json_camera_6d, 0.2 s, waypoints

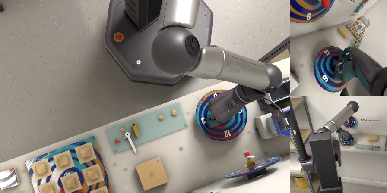R 234 56 1271, 0 12 99, -80 59 -8, 16, tips 17 25 107, 18 69 107, 7 44 69, -10 41 60, -22 40 54. Base. Camera 1320, 1 -13 -99
{"arm": {"position": [0.234, 0.056, 1.271], "rotation": [0.595, 0.798, -0.096, -0.804, 0.590, -0.077], "gripper": 0.016, "thumb": [0.017, 0.025, 0.107], "index": [0.018, 0.069, 0.107], "middle": [0.007, 0.044, 0.069], "ring": [-0.010, 0.041, 0.060], "little": [-0.022, 0.040, 0.054]}, "base": [0.000, 0.000, 0.000]}

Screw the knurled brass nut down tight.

{"arm": {"position": [0.234, 0.058, 1.270], "rotation": [0.998, -0.066, 0.015, 0.068, 0.990, -0.124], "gripper": 0.017, "thumb": [0.017, 0.025, 0.107], "index": [0.018, 0.069, 0.107], "middle": [0.006, 0.044, 0.073], "ring": [-0.010, 0.040, 0.065], "little": [-0.021, 0.039, 0.059]}, "base": [0.000, 0.000, 0.000]}
